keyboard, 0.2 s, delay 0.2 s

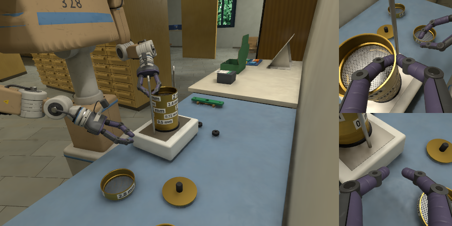R -157 348 532, 81 58 9, 11 0 -99, 18, tips 0 -17 146, 0 17 146. L -86 241 663, 12 55 -82, -99 5 -11, 0, tips 0 6 145, 0 -6 145. Base. Camera 461, -3 44 90, 100 6 0

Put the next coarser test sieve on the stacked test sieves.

R> x1 L> thumb 0 15 7 index 0 -24 13
